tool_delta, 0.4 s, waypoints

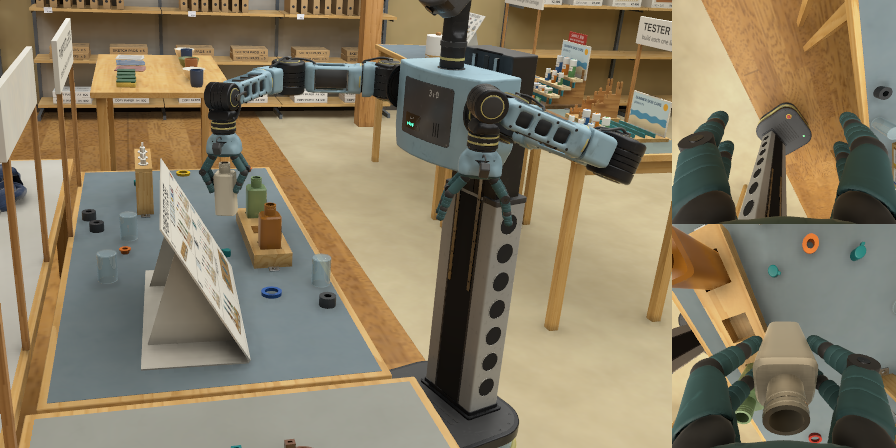R -243 588 1782, 4 100 -3, -100 4 6, 44, tips 19 -29 130, 19 31 131, -19 30 131, -19 -30 131. L 299 499 1412, 0 100 0, -99 0 10, 112, tips 19 66 131, 19 -66 131, -19 -66 131, -19 66 131. Base. Camera 728, 2 35 94, 100 -5 0

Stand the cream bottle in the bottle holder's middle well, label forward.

R501452481506500580485t500519494i500469489m500470489r500529490 L500500500500500500500
